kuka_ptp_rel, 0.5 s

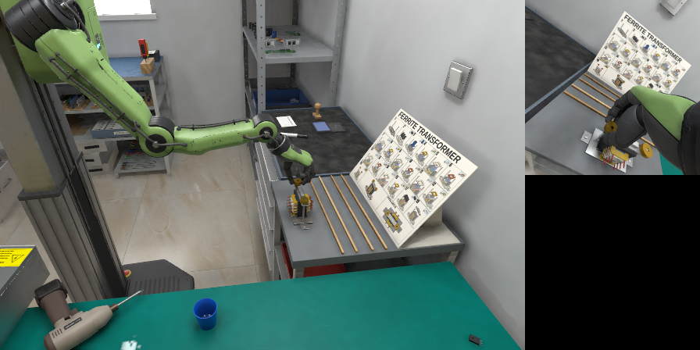R joints 29 2 67 -58 5, 656 -182 947, 2 1 -100, 100 -9 2, 18, tips 15 29 125, 24 60 126, 6 63 125, -10 36 63. Torso joints 877. Base. Camera 394 -1006 1519, 15 83 -54, 98 -18 -1

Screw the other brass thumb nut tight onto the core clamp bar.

GRIP(32.6)
SET_thumb({thumb_x -0.1, thumb_y -7.6, thumb_z 0.5})
SET_index({index_x 0.0, index_y 11.7, index_z 0.5})
SET_middle({middle_x 0.1, middle_y 7.5, middle_z 0.6})
SET_ring({ring_x 0.0, ring_y 1.6, ring_z 2.3})
